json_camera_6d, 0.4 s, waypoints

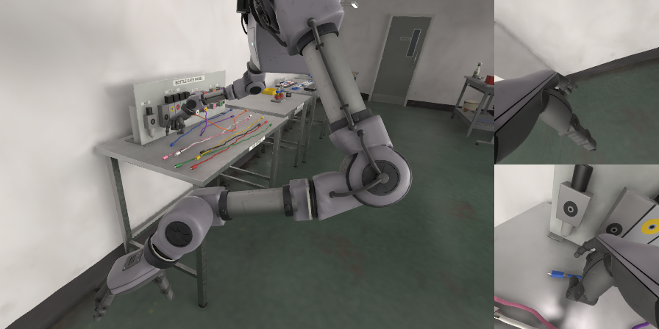R -378 -159 1370, -12 97 19, -89 -19 41, 27, tips 18 28 108, 25 95 126, 5 43 74, -11 40 66, -27 38 60. L -216 264 520, -6 89 45, 100 2 8, 96, tips 15 12 123, 26 -105 124, 5 -106 125, -16 -106 122, -40 -102 103. Base. Camera 542, 5 -89 -45
{"right": {"position": [-0.378, -0.159, 1.370], "rotation": [-0.436, 0.125, -0.891, -0.892, -0.191, 0.410], "gripper": 0.027, "thumb": [0.018, 0.028, 0.108], "index": [0.025, 0.095, 0.126], "middle": [0.005, 0.043, 0.074], "ring": [-0.011, 0.040, 0.066], "little": [-0.027, 0.038, 0.060]}, "left": {"position": [-0.216, 0.264, 0.520], "rotation": [-0.064, -0.448, 0.892, 0.996, 0.021, 0.082], "gripper": 0.096, "thumb": [0.015, 0.012, 0.123], "index": [0.026, -0.105, 0.124], "middle": [0.005, -0.106, 0.125], "ring": [-0.016, -0.106, 0.122], "little": [-0.040, -0.102, 0.103]}, "base": [0.000, 0.000, 0.000]}

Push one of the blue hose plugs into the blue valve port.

{"right": {"position": [-0.398, -0.160, 1.378], "rotation": [-0.432, 0.032, -0.901, -0.884, -0.210, 0.417], "gripper": 0.018, "thumb": [0.015, 0.028, 0.108], "index": [0.024, 0.077, 0.111], "middle": [0.005, 0.043, 0.074], "ring": [-0.012, 0.040, 0.066], "little": [-0.027, 0.037, 0.059]}, "left": {"position": [-0.216, 0.264, 0.519], "rotation": [-0.064, -0.448, 0.892, 0.996, 0.021, 0.082], "gripper": 0.096, "thumb": [0.015, 0.012, 0.123], "index": [0.026, -0.105, 0.124], "middle": [0.005, -0.106, 0.125], "ring": [-0.016, -0.106, 0.122], "little": [-0.040, -0.102, 0.103]}, "base": [0.000, 0.000, 0.000]}
